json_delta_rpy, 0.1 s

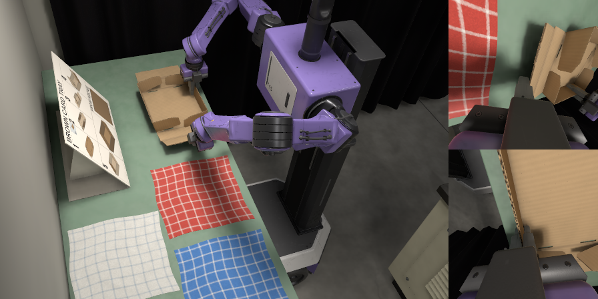R 317 -316 22, 0 0 -100, 100 4 0, 6. L 389 -39 39, 2 -50 -86, 3 -86 50, 0. Base. Camera 706 937 1185, -26 -60 -75, -94 33 7

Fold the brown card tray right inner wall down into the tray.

{"right": {"grip": 0.00}, "left": {"position": {"x": 0.2, "y": -3.6, "z": 6.3}}}
